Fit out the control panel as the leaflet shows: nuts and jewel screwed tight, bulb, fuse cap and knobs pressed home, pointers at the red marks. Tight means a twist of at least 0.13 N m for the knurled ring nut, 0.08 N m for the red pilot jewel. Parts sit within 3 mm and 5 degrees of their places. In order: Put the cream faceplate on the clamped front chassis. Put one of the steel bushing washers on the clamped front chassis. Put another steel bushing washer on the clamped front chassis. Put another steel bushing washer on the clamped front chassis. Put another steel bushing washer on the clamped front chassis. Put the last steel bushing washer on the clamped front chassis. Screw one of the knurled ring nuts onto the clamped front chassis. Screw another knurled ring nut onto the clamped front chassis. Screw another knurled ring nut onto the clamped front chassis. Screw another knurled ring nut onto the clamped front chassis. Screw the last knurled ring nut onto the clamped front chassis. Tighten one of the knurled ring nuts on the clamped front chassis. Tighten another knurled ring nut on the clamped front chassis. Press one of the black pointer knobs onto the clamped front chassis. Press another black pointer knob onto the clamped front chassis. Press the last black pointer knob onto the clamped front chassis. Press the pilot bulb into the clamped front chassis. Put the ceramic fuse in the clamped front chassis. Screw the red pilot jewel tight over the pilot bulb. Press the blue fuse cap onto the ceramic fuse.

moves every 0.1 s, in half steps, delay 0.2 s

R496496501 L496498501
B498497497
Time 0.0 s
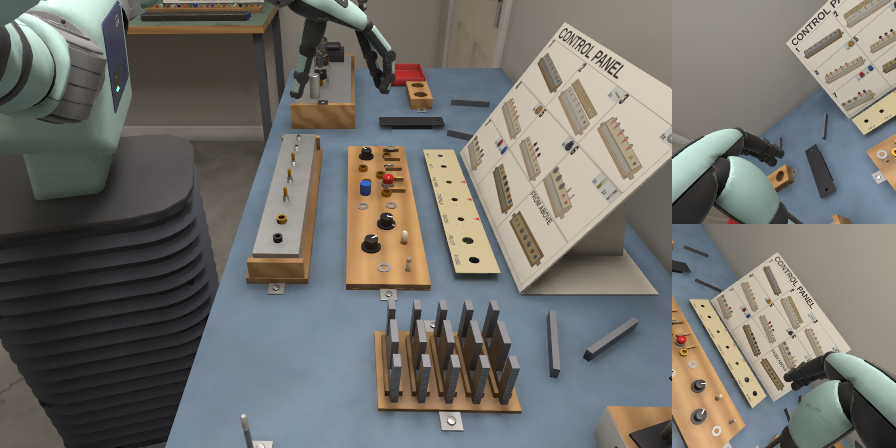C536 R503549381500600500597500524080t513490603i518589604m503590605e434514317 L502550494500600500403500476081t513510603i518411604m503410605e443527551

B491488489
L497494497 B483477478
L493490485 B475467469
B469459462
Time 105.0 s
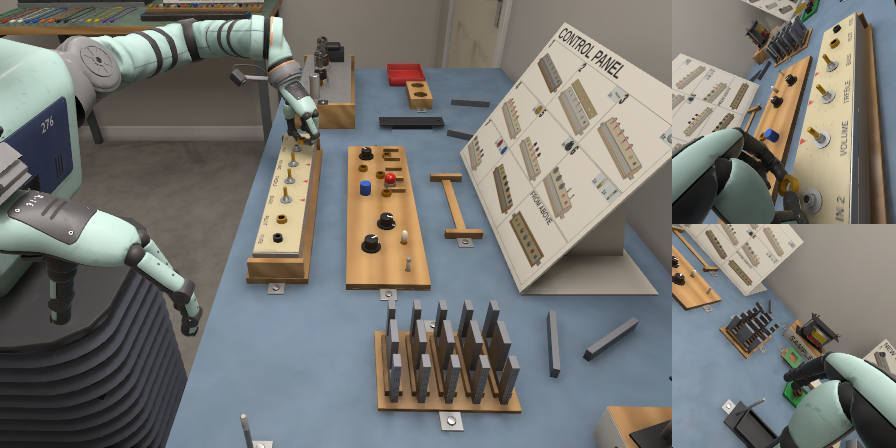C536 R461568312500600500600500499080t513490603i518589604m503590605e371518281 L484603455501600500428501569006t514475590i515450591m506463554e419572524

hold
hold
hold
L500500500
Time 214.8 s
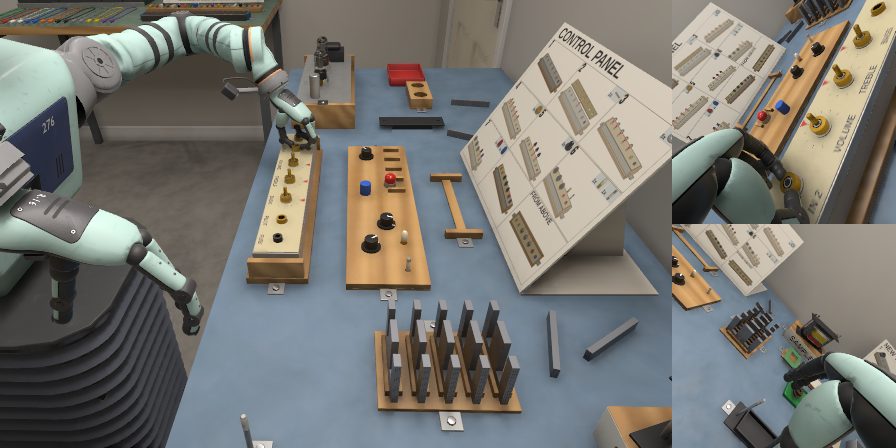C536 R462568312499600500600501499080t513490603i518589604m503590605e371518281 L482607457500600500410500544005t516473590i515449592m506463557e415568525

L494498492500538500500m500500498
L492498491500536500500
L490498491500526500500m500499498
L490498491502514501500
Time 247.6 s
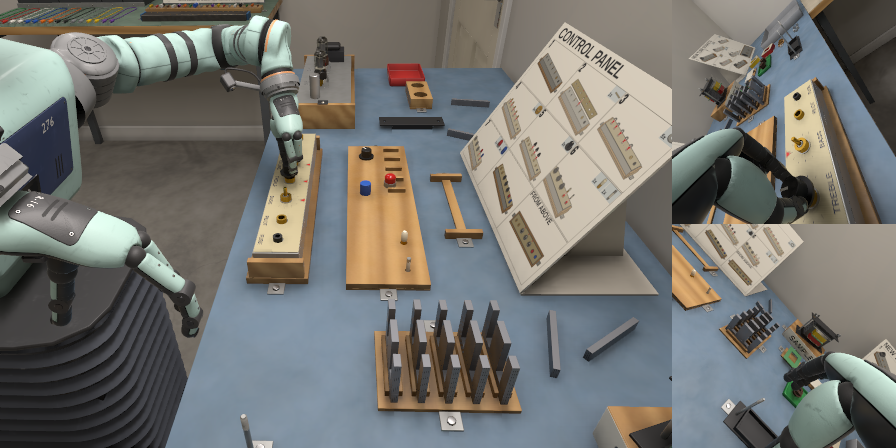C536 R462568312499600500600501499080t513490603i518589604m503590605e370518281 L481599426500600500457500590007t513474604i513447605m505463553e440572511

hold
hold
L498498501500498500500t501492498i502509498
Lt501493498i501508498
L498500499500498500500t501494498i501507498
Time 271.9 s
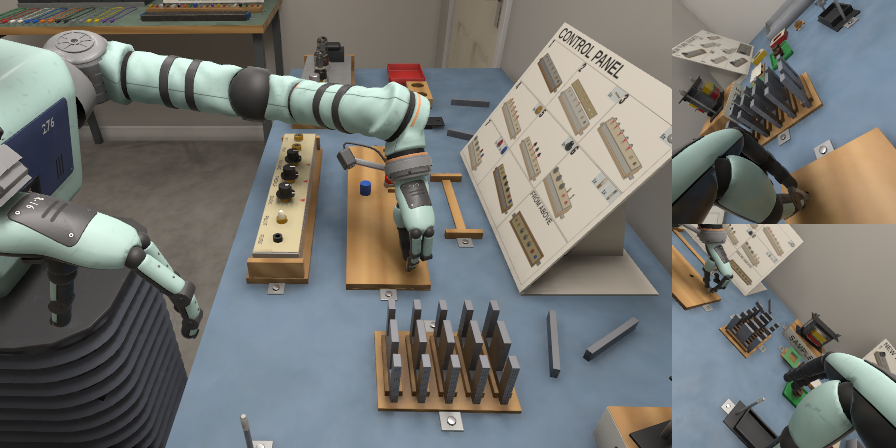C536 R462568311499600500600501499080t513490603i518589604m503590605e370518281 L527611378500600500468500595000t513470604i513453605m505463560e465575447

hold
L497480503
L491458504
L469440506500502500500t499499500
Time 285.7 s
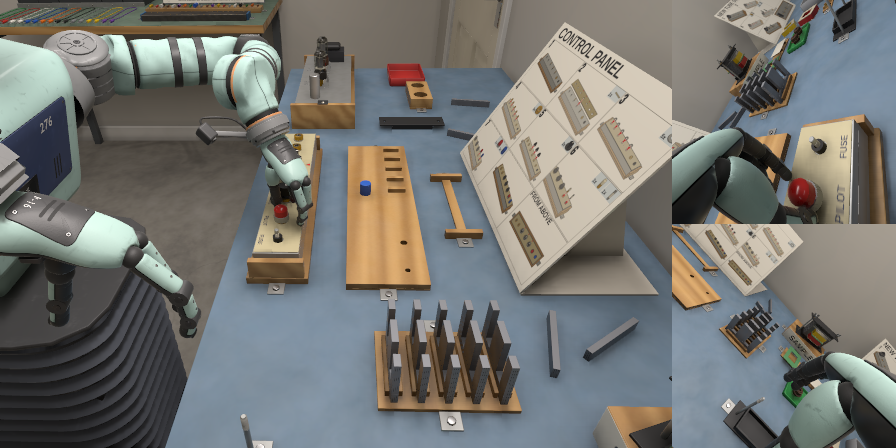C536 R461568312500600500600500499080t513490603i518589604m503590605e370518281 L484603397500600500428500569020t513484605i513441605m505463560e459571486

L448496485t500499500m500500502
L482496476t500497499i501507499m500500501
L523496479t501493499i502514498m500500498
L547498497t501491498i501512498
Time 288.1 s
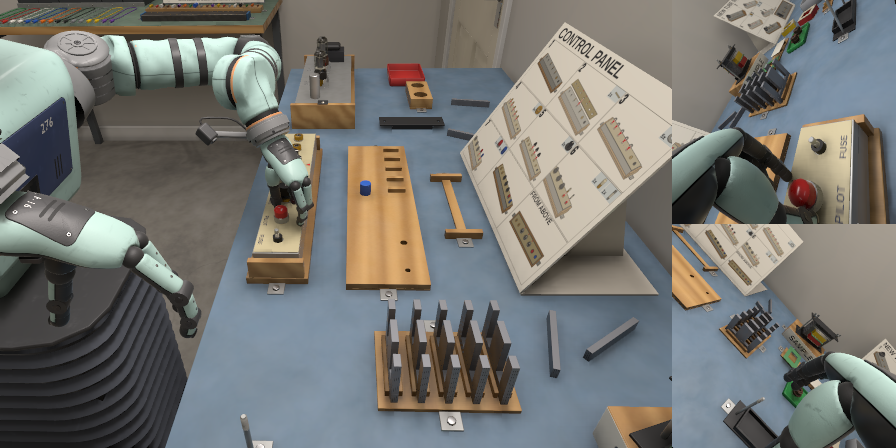C536 R461568311500600500600500499080t513490603i518589604m503590605e370518281 L484604397500600500428500569020t514485605i513442605m506463562e459572485

L448496485t500499500
L482496476
L523498479i501507499
L546498499
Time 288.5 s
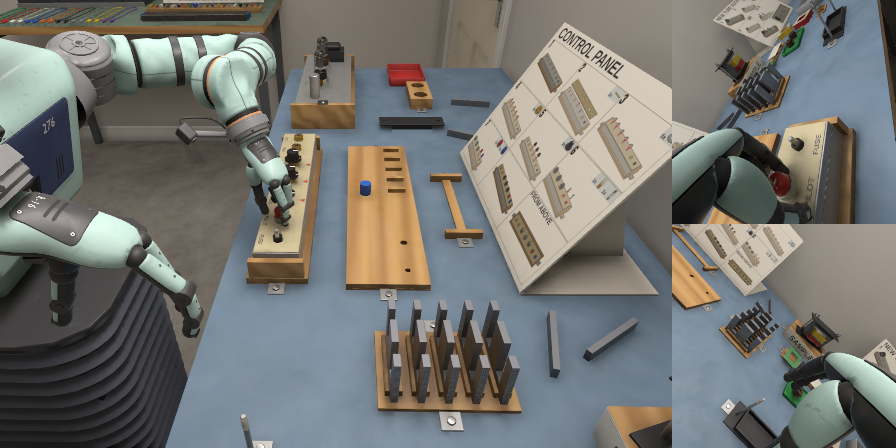C536 R462568311499600500600501499080t513490603i518589604m503590605e370518281 L476604396500600500428500569017t512480605i512437606m506463562e458570487

L547498518i500501500
L515496527
L474498524t498493499
L449498504
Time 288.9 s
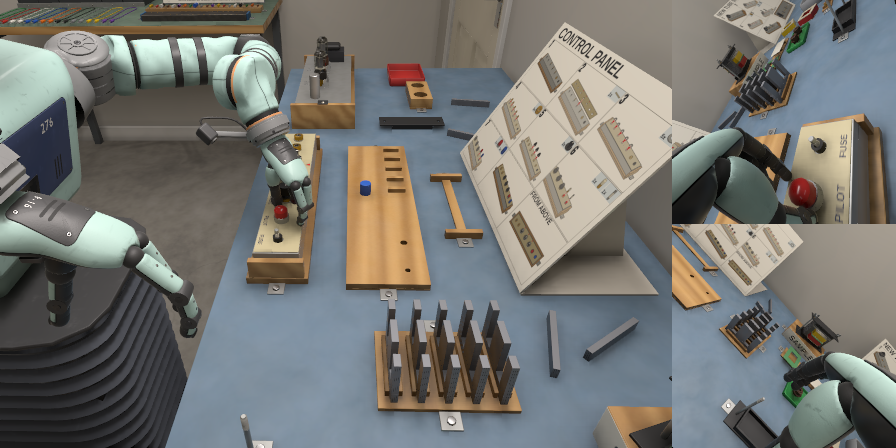C536 R461568312500600500600500499080t513490603i518589604m503590605e370518281 L484604397500600500428500569019t513484605i513441605m506463562e459571486

L448496485t500499500
L482496476t500501500
L523496477i501507499
L547498497
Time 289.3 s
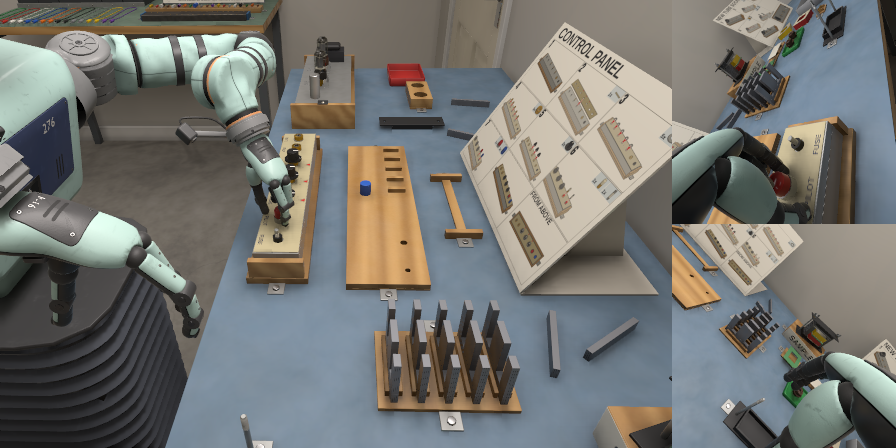C536 R462568311499600500600501499080t513490603i518589604m503590605e370518281 L476604396500600500428500569017t512480604i512437606m506463562e458570487

L547498518i500501500
L515498529t498495499
L474498524t499492499e487506523
L449496504t500497500
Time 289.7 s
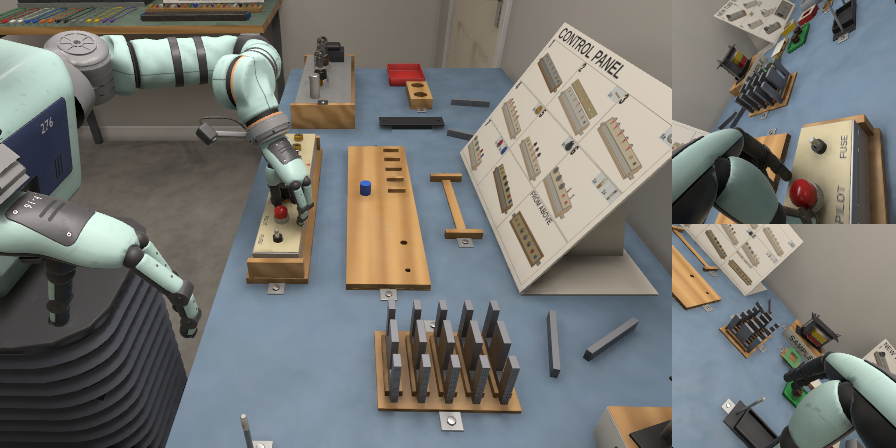C536 R461568312500600500600500499080t513490603i518589604m503590605e370518281 L484604397500600500428500569020t513485605i513441605m506463562e459571485

L448498485
L482498476
L523496479i501507499
L547496497
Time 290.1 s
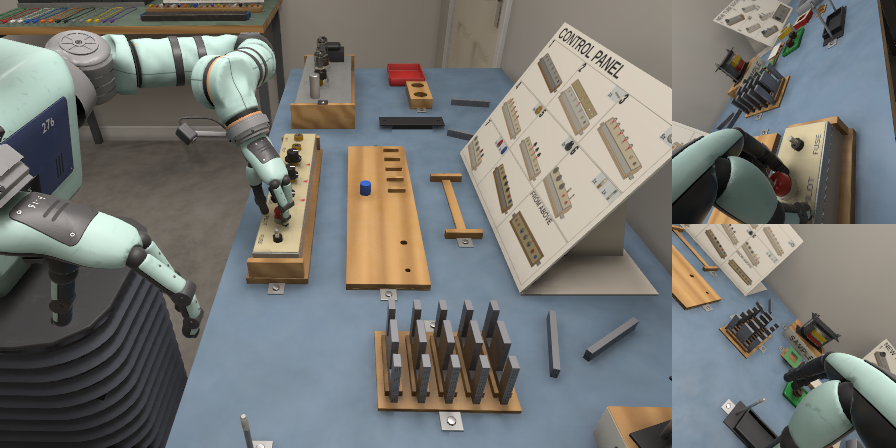C536 R462568311499600500600501499080t513490603i518589604m503590605e370518281 L476604396500600500428500569017t513480604i512437606m506463562e458571487

L547498518i500501500
L515498529
L474498524t498492499i500499500
L451498505t499497500
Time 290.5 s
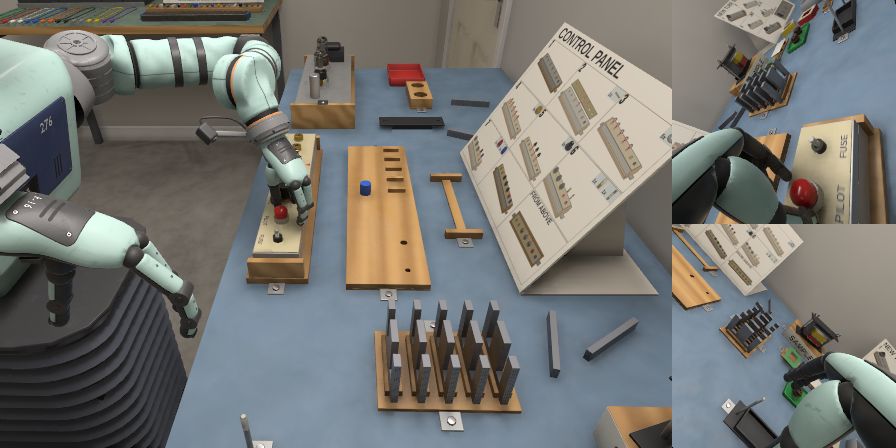C536 R461568312500600500600500499080t513490603i518589604m503590605e371518281 L484604397500600500428500569019t514484605i513441605m506463562e459571485

L446496487t500499500
L462496487t500501500
L483498495i501508500
Li501508500
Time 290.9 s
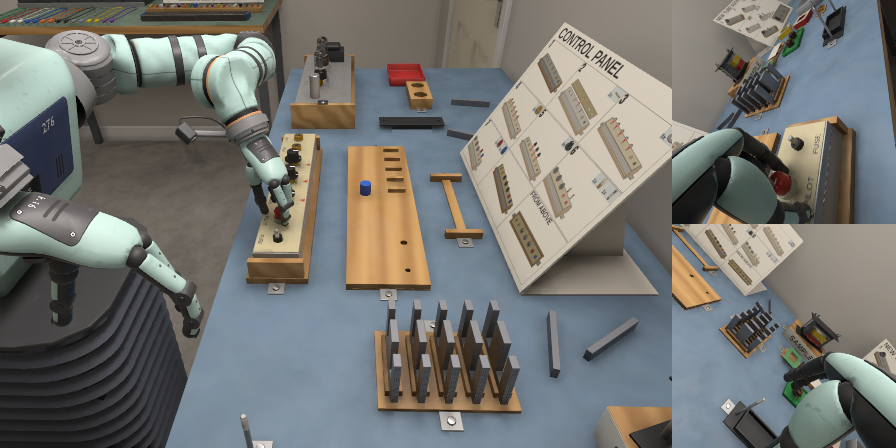C536 R462568311499600500600501499080t513490603i518589604m503590605e370518281 L475604397500600500428500569018t513480605i512435606m506463562e458570487

hold
Li500504499
Li500504499
L509498496
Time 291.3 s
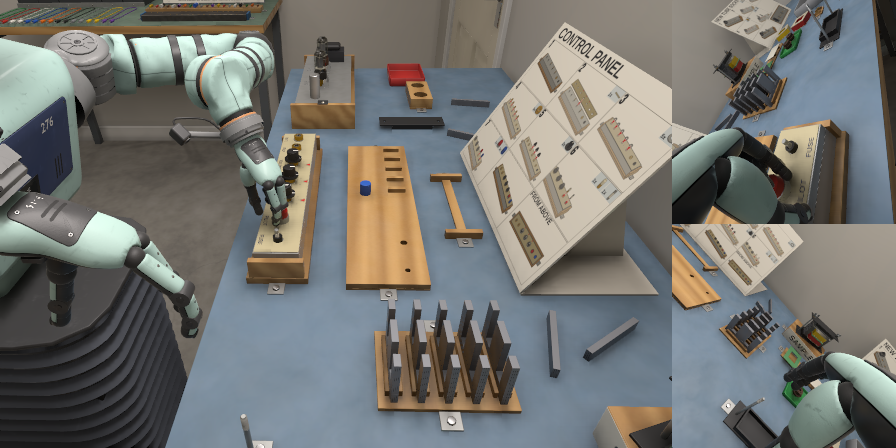C536 R462568311499600500600501499080t513490603i518589604m503590605e370518281 L474604396500600500428500569016t513481604i513441606m506463562e458570487

L527496487
L544496492
L552498508i499498500
L531498523i499497500
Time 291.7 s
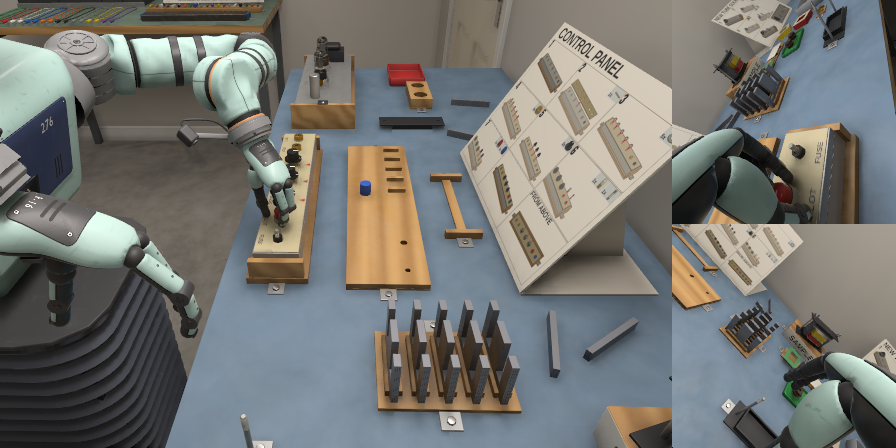C536 R461568311500600500600500499080t513490603i518589604m503590605e370518281 L479604395500600500428500569014t513481604i513444605m506463562e459570485

L492498527t498492499
L458496515
L443496494t500498500e501500498
L464496479e510504480
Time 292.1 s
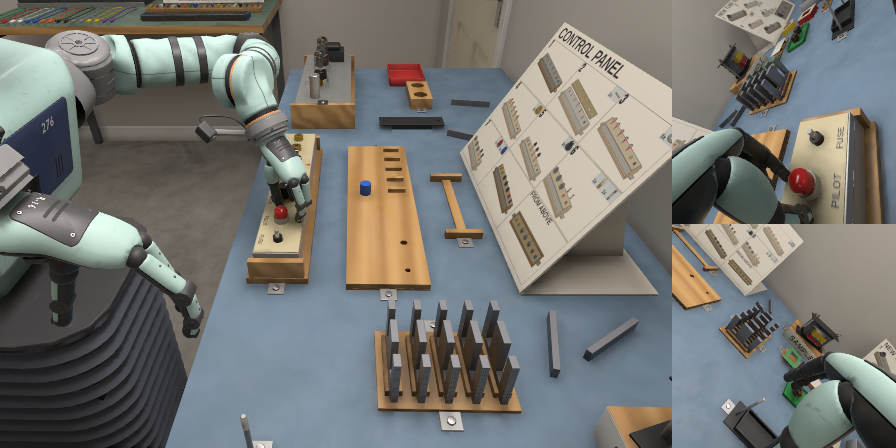C536 R462568312499600500600501499080t513490603i518589604m503590605e371518281 L482604399500600500428500569016t513481604i512442605m506463562e458571488

L503498474
L537498488t500501500i502506500
L552496508i501502500
L533496524t499499500i500500501
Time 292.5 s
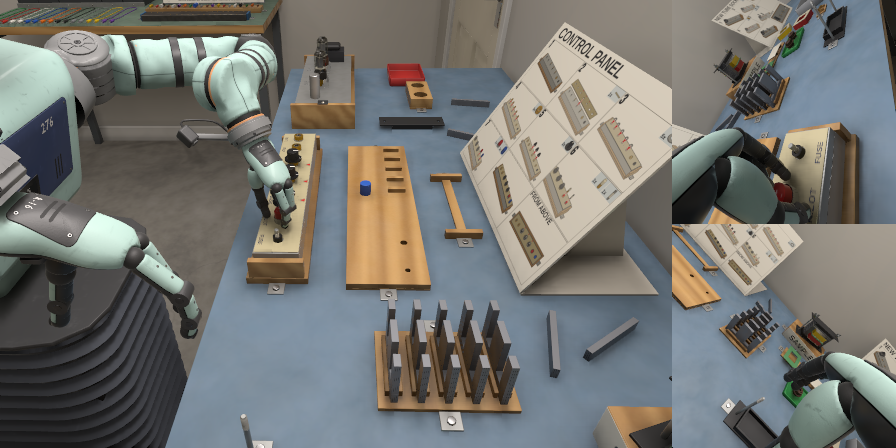C536 R461568311500600500600500499080t513490603i518589604m503590605e370518281 L479604394500600500428500569015t513480604i512440605m506463562e459571485

L494498527t496492499i499499500
L460500516t498494499
L445498495t500498500
L462496481
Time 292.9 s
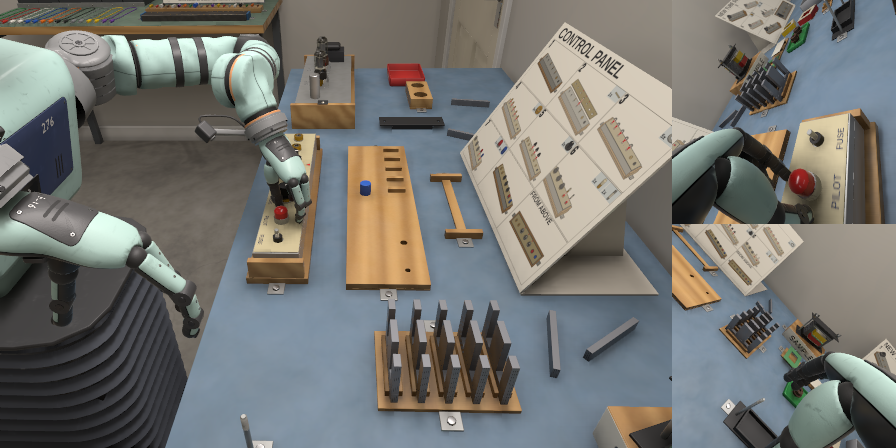C536 R462568312499600500600501499080t513490603i518589604m503590605e371518281 L482604399500600500428500569016t513481605i513441606m506463562e458572488

L501496475i502506499
L535496487i502507499
L554498509i501502500
L535498523
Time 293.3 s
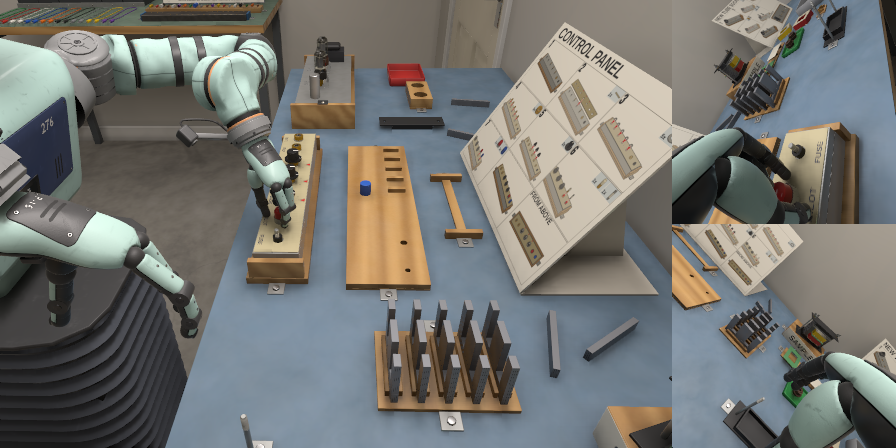C536 R461568311500600500600500499080t513490603i518589604m503590605e370518281 L479603395500600500428500569016t513480605i513440605m506463562e459570485

L495498526t496493499
L461498514t497494499i499500500
L443496494t499498499
L462496481
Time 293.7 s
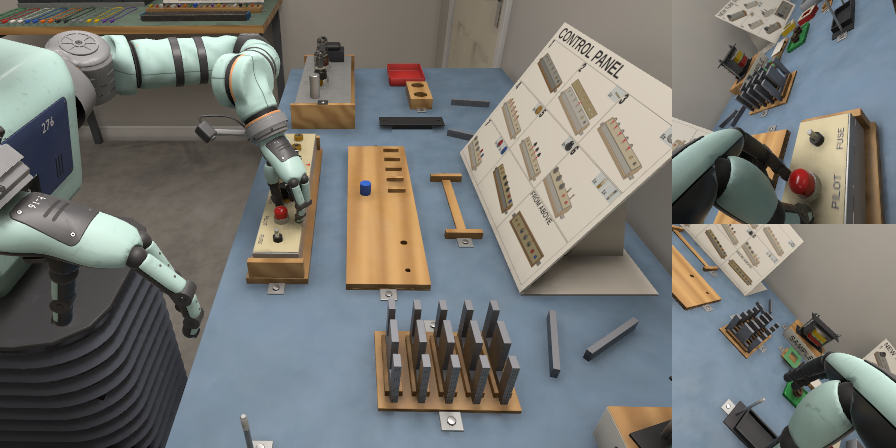C536 R462568312499600500600501499080t513490603i518589604m503590605e371518281 L482604399500600500428500569016t513481605i513441605m506463562e458571488

L503498476t501501500
L535498487i502506499
L552498508i501502500
L535496523500484500500i500500501e496506507
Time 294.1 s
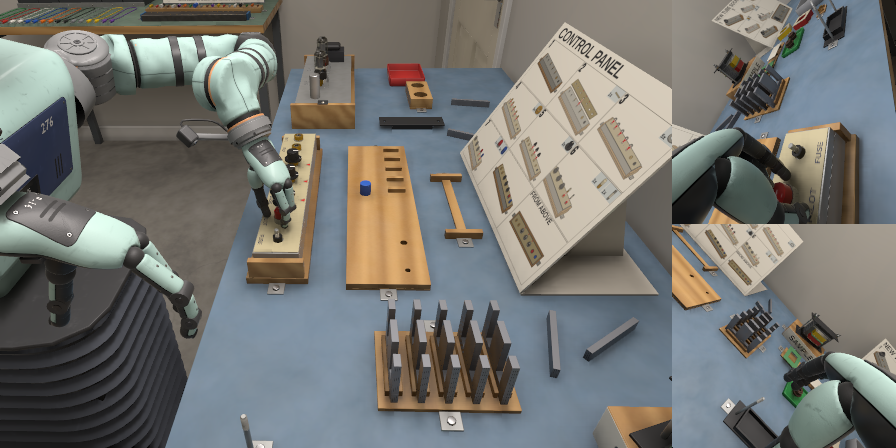C536 R461568311500600500600500499080t513490603i518589604m503590605e370518281 L479604394500600500428500569015t512480604i512440605m506463562e459570485

L499498527501454498500t495493499i499499500
L475494514501428498500t497493499
L478484498500414500500t499497500
L488480492501430498500t500499500
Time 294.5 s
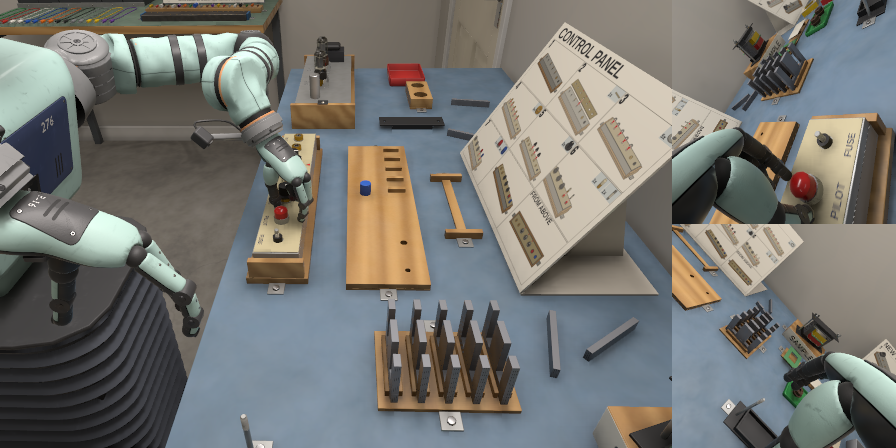C536 R462568312499600500600501499080t513490603i518589604m503590605e371517281 L482604399500600500413500550017t513481604i513440605m506463562e459569485

L495488496501466498500
L498494501t500501500
hold
hold
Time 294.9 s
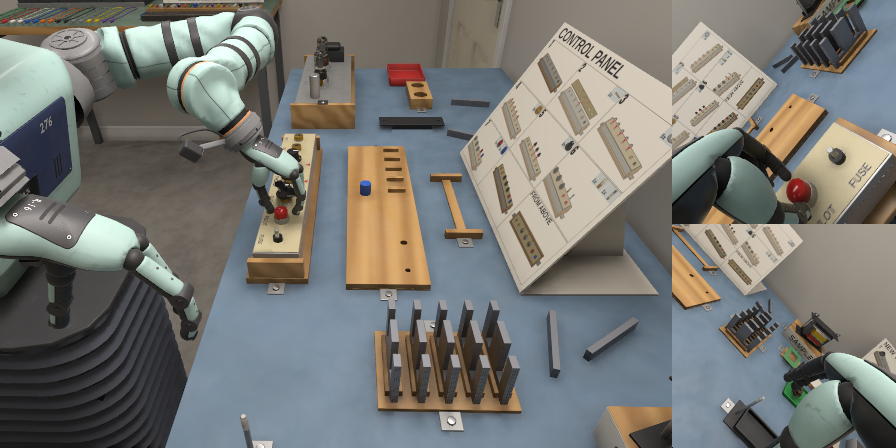C536 R462568311499600500600501499080t513490603i518589604m503590605e370517281 L480601397500600500401500512015t512480604i512441605m506463562e463557476

hold
hold
Lt500503501i500496501
Lt500512502i500486502
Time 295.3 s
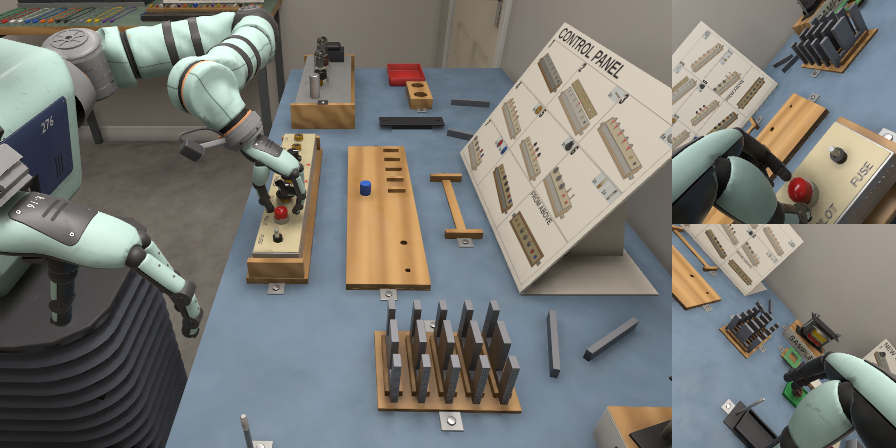C536 R462568311499600500600501499080t513490603i518589604m503590605e370517281 L481601397500600500401500512016t512480604i512441605m506463562e463557475

Lt501520501i500479501
Lt501523499i500476498
Lt501517498i501483497
Lt500512497
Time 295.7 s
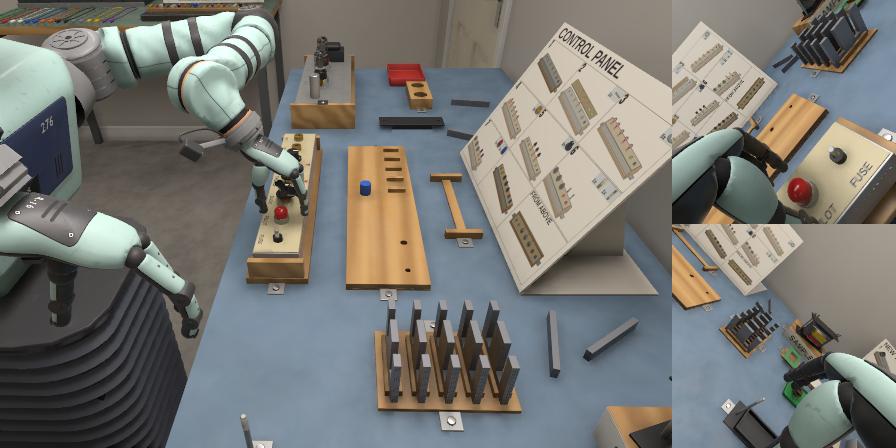C536 R462568311499600500600501499080t513490603i518589604m503590605e370517281 L481601397500600500401500512039t512495606i512424607m506463562e463557475

hold
hold
Lt500496501i500502501
L498498501t500491499i499507500
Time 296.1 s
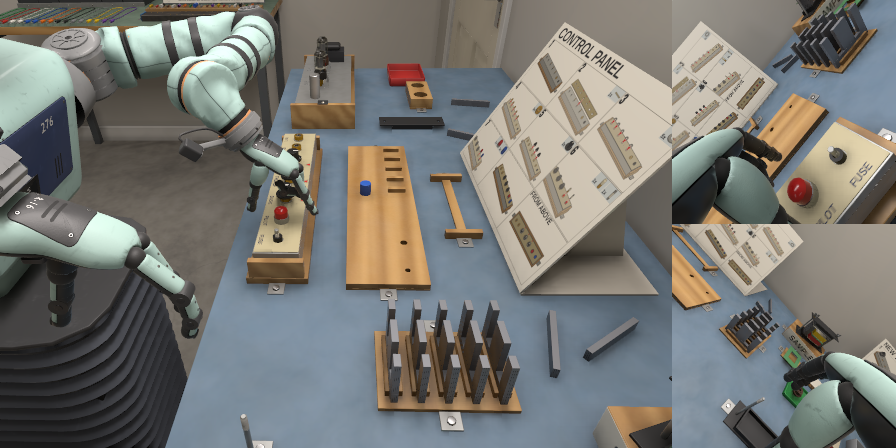C536 R462568311499600500600501499080t513490603i518589604m503590605e370517281 L480601397500600500401500512059t513509603i513412604m506463562e463557475

Lt500487494i499512494
Lt500486488i500512489
Lt500489488i501511487
Lt501489492i501510492
Lt501490496i501511496
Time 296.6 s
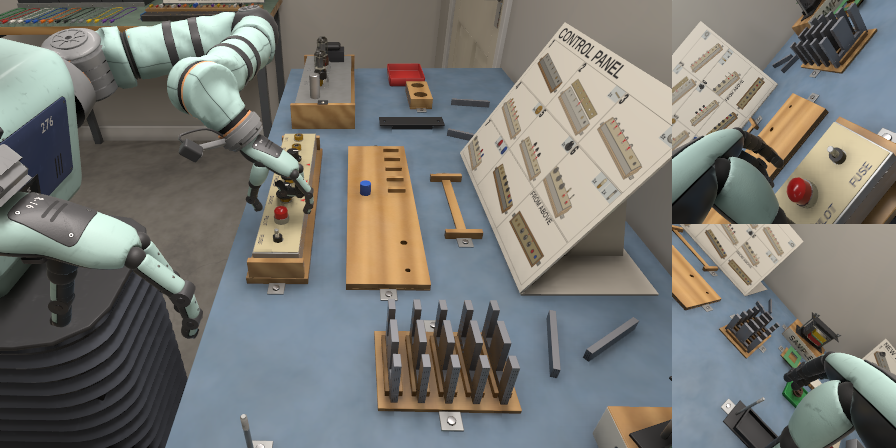C536 R462568311499600500600501499080t513490603i518589604m503590605e370517281 L480601397500600500401500512039t513496599i512426600m506463562e463557475

Lt499500500i499500500
Lt500500499i500501500
Lt500497500i500503500
hold
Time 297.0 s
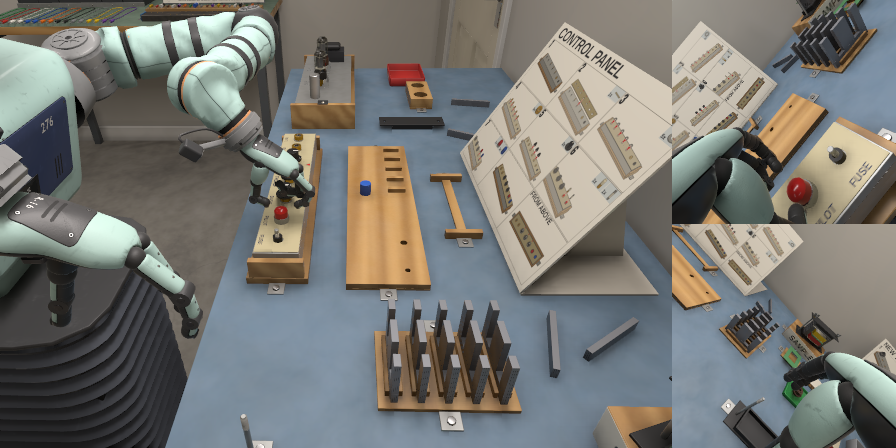C536 R462568311499600500600501499080t513490603i518589604m503590605e370517281 L480601397500600500401500512023t514485591i513437592m506463562e463557475

hold
Lt500501499
Lt500498499i500504499m500500499
Lt500500499i500500499m500500501
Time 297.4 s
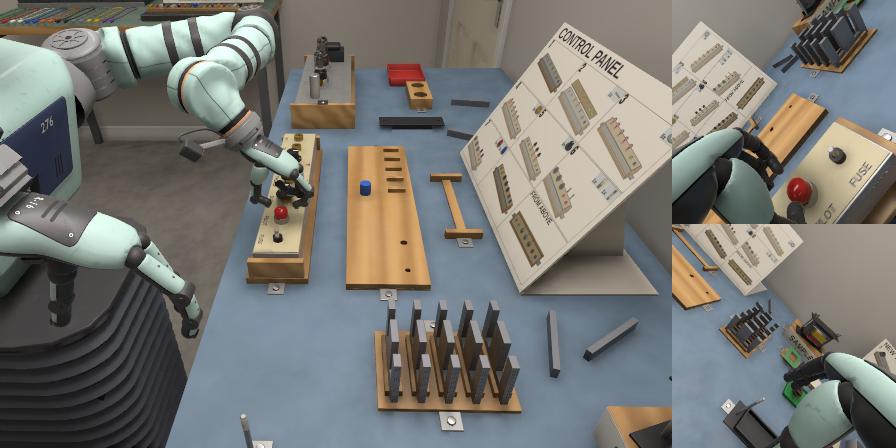C536 R462568311499600500600501499080t513490603i518589604m503590605e370517281 L480601397500600500401500512019t514483591i514439592m506463562e463557475

Lt500499500i500499500
L498498501m500500501
hold
L498498501
L498500501
L498502501
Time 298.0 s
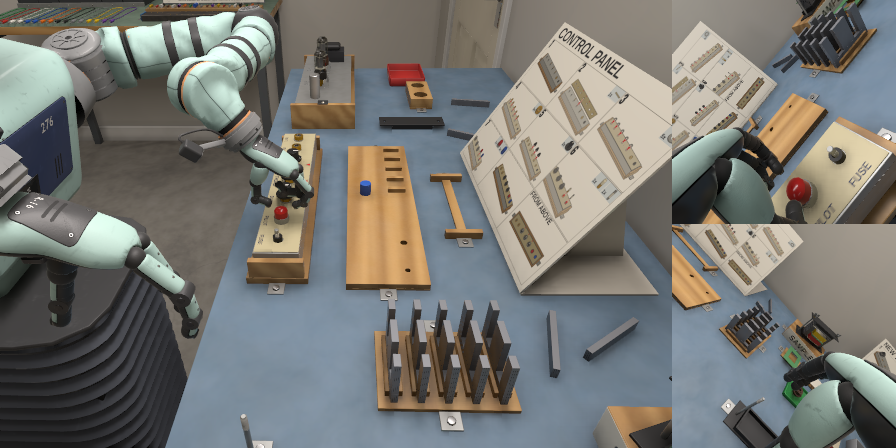C536 R462568311499600500600501499080t513490603i518589604m503590605e370517281 L480602397500600500401500512018t513482590i514439592m506463563e463557475

L499504502
L499506502
L498508501
L497508503
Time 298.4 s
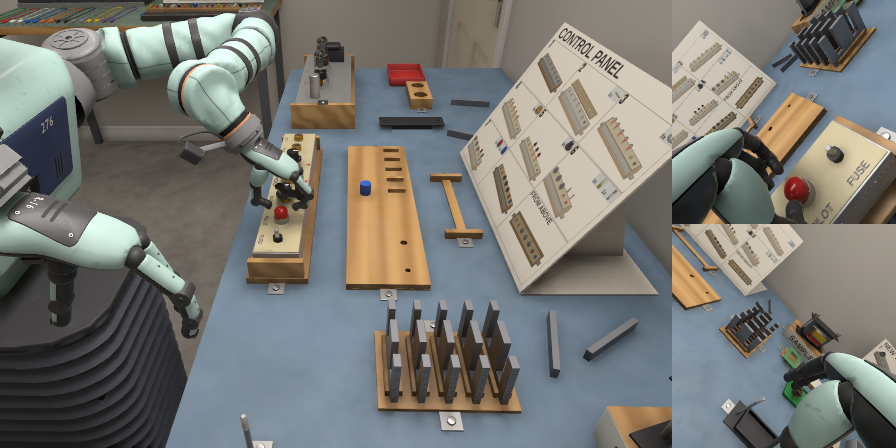C536 R462568311499600500600501499080t513490603i518589604m503590605e370517281 L481603397500600500401500512018t513482590i514439592m506463563e463558475

L497508503
L498508501
L498506501
L498504501500498500500
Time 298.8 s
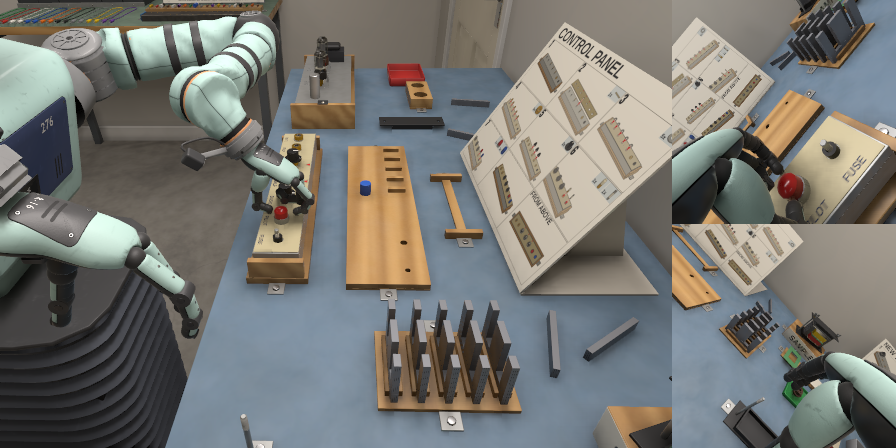C536 R462568311499600500600501499080t513490603i518589604m503590605e370517281 L480605397500600500401500512018t513482590i514439592m506463563e463559475

hold
hold
L498500501t500499500i500502500
Lt501495500i501505500
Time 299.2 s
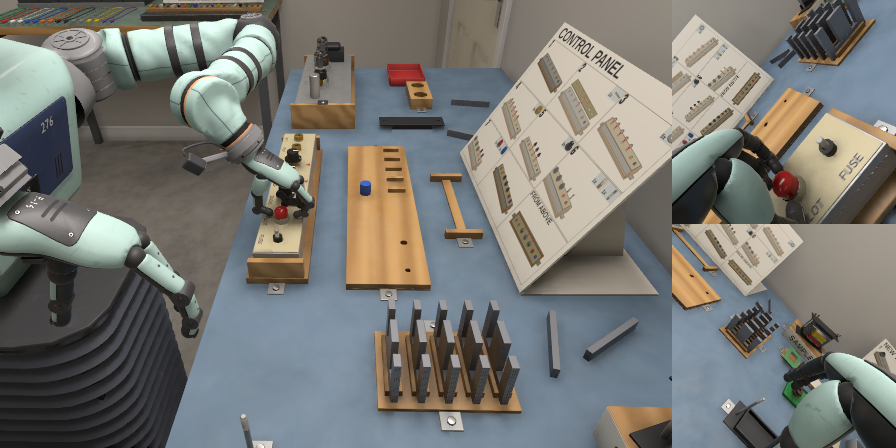C536 R462568311499600500600501499080t513490603i518589604m503590605e370517281 L480606397500600500401500511018t513482590i514439592m506463562e463560475

hold
Li501505500
Lt500501500i500505500
L498500501500502500500t500503500i500505500
L498500501500508500500i501505500
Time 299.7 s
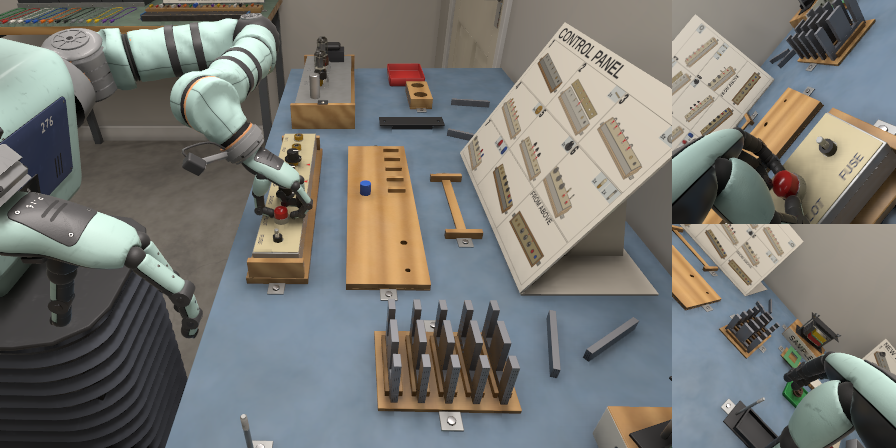C536 R462568311500600500600500499080t513490603i518589604m503590605e370517281 L480606397500600500401500511012t514478590i515445592m506463562e463560475

L498500501500516500500t500498499i500502498
L498500499500526500500t500491498i501507496m500500498
L496498499500534500500t501486495i502511493m500500497
L496498499500536500500t501487495i502511494
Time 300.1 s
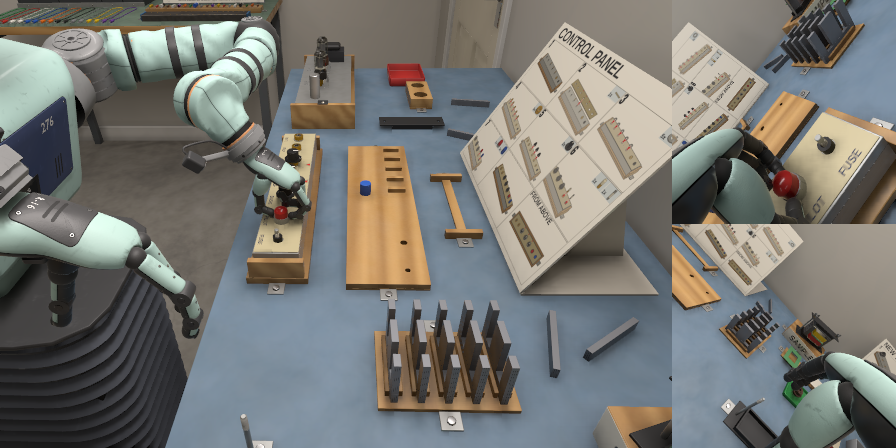C536 R462568311499600500600501499080t513490603i518589604m503590605e371517281 L481607397500600500402500520011t514480590i515448591m506464562e462562477

L497498497500536500500t501486495i502513494m500500497
L497498497498536499500i503514493m500500497
L497498497498538499500
L497500497500538500500m500500497e491530518
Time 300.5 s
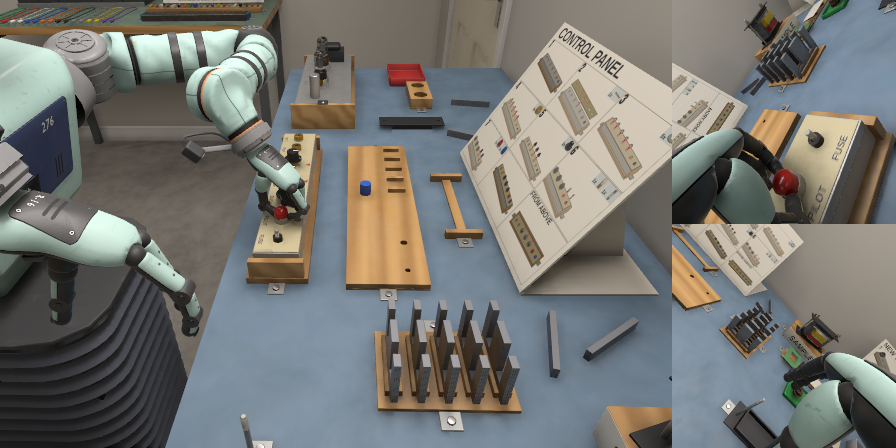C536 R462568312500600500600500499080t513490603i518589604m503590605e370517281 L481606397500600500411500545009t515477591i515447592m506463558e461567482

L495500496500536500500
L495500496500536500500
L495500496500536500500m500499498
L493500496500526500500
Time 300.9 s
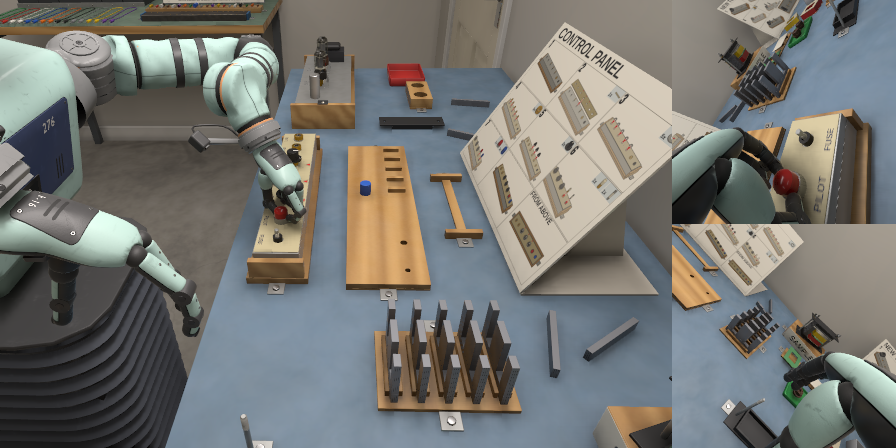C536 R462568312499600500600501499080t513490603i518589604m503590605e370518281 L481606397500600500427500568009t515477591i515447592m506463555e458572486

L492500498500516500500
L492500498500512500500
L491500495500510500500
L490500497500508500500
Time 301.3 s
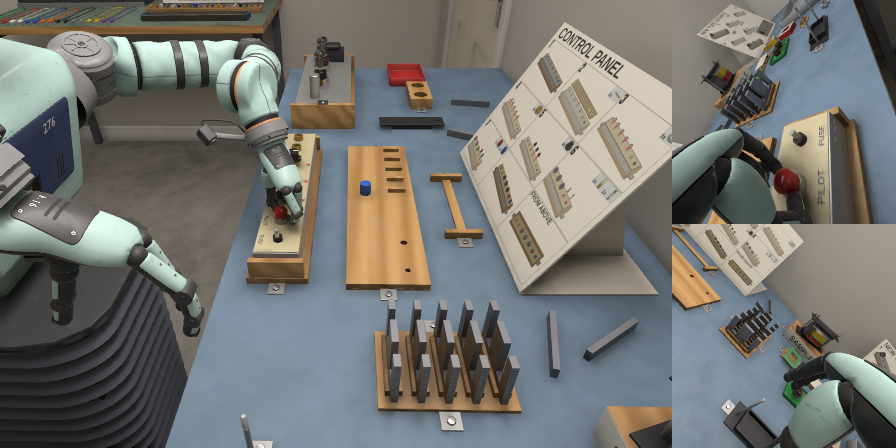C536 R462568312499600500600501499080t513490603i518589604m503590605e370518281 L481606397500600500439500579009t517477591i515447592m506462553e457574488

hold
hold
L490498497t498491496i502511494
Lt499497499i501504499
L490494497t500501500i500499500
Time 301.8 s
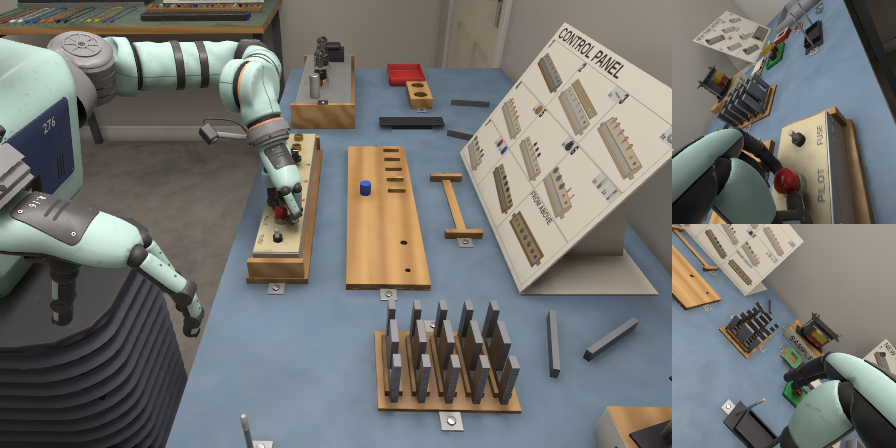C536 R462568312499600500600501499080t513490603i518589604m503590605e370518281 L481606397500600500442500581009t517477591i515447592m506462553e457574489

L492490498t500502500
L496478501t500503500i500498499
L505464510501504498500t500503500i500498499
L531462532500512500500t499506500i499493499m500500501
L553468557500522500500t498504500m500501505
